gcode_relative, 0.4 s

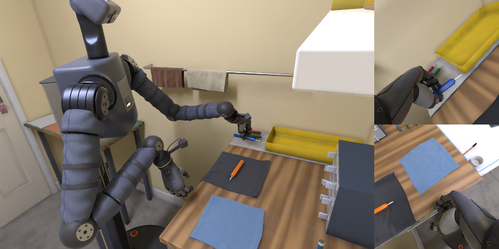R 329 -138 190, 40 60 -70, 14 -79 -60, 30, tips 14 24 124, 21 69 125, 4 70 125, -13 70 122, -28 71 109. L 624 166 197, 12 1 -99, -74 -67 -9, 13, tips 15 -31 125, 21 -60 126, 4 -59 125, -12 -58 122, -28 -55 109. Base. Camera 363 -815 768, -3 90 -44, 100 -1 -8

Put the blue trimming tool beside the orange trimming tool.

T1 G91 G1 X0.0 Y0.0 Z0.0 A0.0 B0.0 C0.0 S30.2
T2 G91 G1 X-14.1 Y-28.4 Z3.1 A1.4 B-4.2 C-11.9 S0.6
